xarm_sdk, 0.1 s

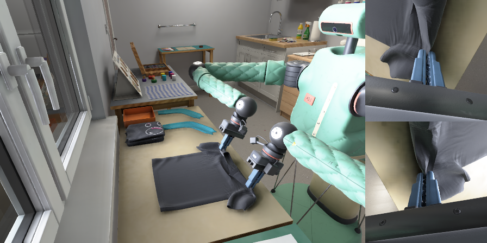R 578 -34 23, 47 0 -88, 88 0 47, 3. L 580 215 23, 47 -1 -88, -88 0 -47, 4. Base. Camera 936 738 577, -20 -87 -45, -97 24 -4
right.set_servo_cartesian([577.5, -33.7, 22.5, 152.0, -0.2, 89.9])
right.set_gripper_position(25)
left.set_servo_cartesian([580.0, 214.5, 22.8, -151.7, -0.3, -90.2])
left.set_gripper_position(29)
base.move(0.0, 0.0, 0.0)

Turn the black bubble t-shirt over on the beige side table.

right.set_servo_cartesian([577.3, -33.7, 22.3, 151.9, -0.2, 89.9])
right.set_gripper_position(141)
left.set_servo_cartesian([579.6, 214.6, 22.2, -151.8, -0.4, -90.2])
left.set_gripper_position(145)
base.move(0.0, 0.3, 0.0)
